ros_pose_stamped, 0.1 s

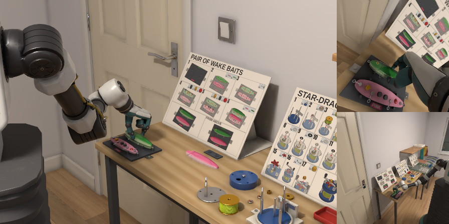R 539 -476 40, 1 0 -100, 44 -90 0, 15, tips 15 26 124, 15 67 125, 7 45 62, -10 42 56, -22 41 51. Base. Camera -1195 -222 837, 91 -19 -38, -22 -98 -2
pose: {position: {x: 0.5392, y: -0.4758, z: 0.0405}, orientation: {x: 0.974, y: 0.227, z: 0.007, w: 0.000}}
gripper: {position: 0.0151}
thumb: {thumb_x: 0.0152, thumb_y: 0.0260, thumb_z: 0.1241}
index: {index_x: 0.0147, index_y: 0.0669, index_z: 0.1249}
middle: {middle_x: 0.0066, middle_y: 0.0453, middle_z: 0.0624}
ring: {ring_x: -0.0099, ring_y: 0.0421, ring_z: 0.0561}
little: {little_x: -0.0218, little_y: 0.0415, little_z: 0.0512}
base: {forward: 0.0000, left: 0.0000, turn_left: 0.000}

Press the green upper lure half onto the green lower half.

pose: {position: {x: 0.5388, y: -0.4761, z: 0.0373}, orientation: {x: 0.974, y: 0.226, z: 0.007, w: 0.000}}
gripper: {position: 0.0004}
thumb: {thumb_x: 0.0175, thumb_y: 0.0510, thumb_z: 0.1153}
index: {index_x: 0.0190, index_y: 0.0435, index_z: 0.1164}
middle: {middle_x: 0.0066, middle_y: 0.0449, middle_z: 0.0627}
ring: {ring_x: -0.0100, ring_y: 0.0423, ring_z: 0.0558}
little: {little_x: -0.0214, little_y: 0.0416, little_z: 0.0513}
base: {forward: 0.0001, left: 0.0000, turn_left: 0.000}
